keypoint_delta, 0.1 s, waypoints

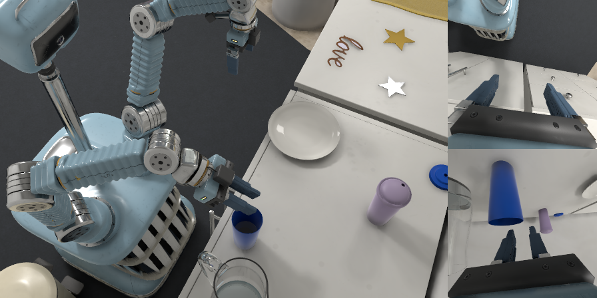R 64 878 425, 81 55 -23, 24 4 97, 30. L 55 941 909, 0 100 0, 44 0 90, 94. Camera 1032, 1 84 54, 100 -1 0

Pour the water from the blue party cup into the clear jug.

R506524498502497500502497500 L499499500
